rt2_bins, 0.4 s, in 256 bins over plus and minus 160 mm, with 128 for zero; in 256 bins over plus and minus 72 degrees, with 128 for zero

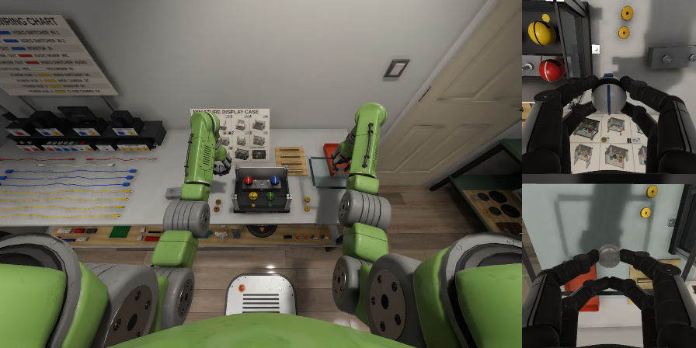R 567 -346 223, 0 0 -100, 0 100 0, 20, tips 19 -17 145, 18 19 146, -18 5 141, -18 -4 141. L 573 183 189, 0 -1 -100, 0 100 -1, 24, tips 18 20 146, 18 -20 146, -18 -20 146, -18 21 146. Base. Head 0 55. Camera 107 -1 821, 57 0 -82, 0 -100 0

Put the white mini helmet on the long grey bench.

0 128 128 128 128 128 128 245 128 128 128 128 128 128 128 128 128 128 128 128 128 149 58 128 128 128 237 128 128 128 128 128 128 128 128 128 128 128 128 128 128 128 128 128
